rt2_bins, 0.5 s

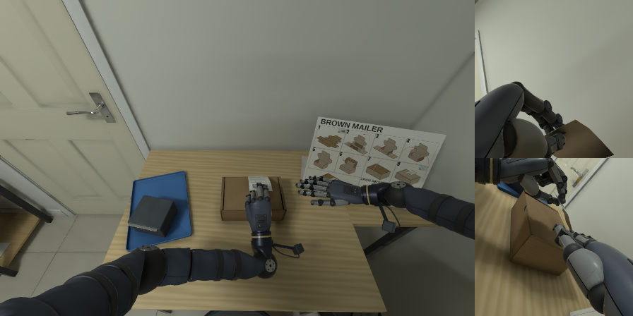R 469 -290 93, 13 32 -94, 36 87 34, 29, tips 56 104 75, 27 141 100, 4 154 102, -18 145 97, -40 123 85. L 498 -81 153, 97 1 -24, -24 -8 -97, 0, tips 15 -41 123, 23 -52 125, 7 -54 124, -10 -43 56, -22 -42 51. Base. Head 0 48. Camera 129 -1 715, 67 0 -74, 0 -100 0

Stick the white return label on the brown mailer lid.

0 128 128 128 128 128 128 178 128 128 128 128 128 128 128 128 128 128 128 128 128 128 128 128 127 128 128 128 128 255 128 128 128 128 128 128 128 128 128 128 128 128 128 128 128 128 128 128 128 128
